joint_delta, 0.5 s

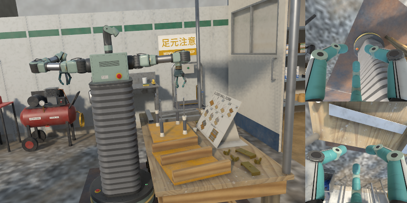R joints 81 107 -87 109 -120 101 80, 245 -594 214, 0 1 -100, 32 95 0, 46, tips 0 -31 146, 27 15 146, -26 16 146. L joints 99 82 -83 120 -127 129 -41, 349 422 314, 0 0 -100, 82 -57 0, 41, tips 0 28 146, 25 -14 147, -25 -14 147. Torso joints 429. Base. Camera -1835 -96 537, 97 -11 -21, -13 -99 -7

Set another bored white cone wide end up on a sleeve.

R496515363347587320320501t500500500i500500500m500500500 L501500500500500501500501t500500500i501500500m500500500 B500500500
